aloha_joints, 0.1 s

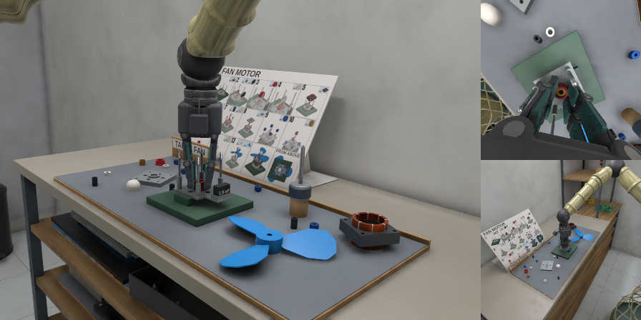R joints 130 32 41 108 -62 -60 22, 713 -157 73, 0 0 -100, 53 -85 0, 20. Torso joints 517. Camera 52 -647 326, 83 50 -26, 52 -85 3
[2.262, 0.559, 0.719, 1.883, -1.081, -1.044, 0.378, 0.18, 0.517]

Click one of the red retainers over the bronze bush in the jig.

[2.240, 0.560, 0.720, 1.880, -1.100, -1.033, 0.385, 0.09, 0.518]
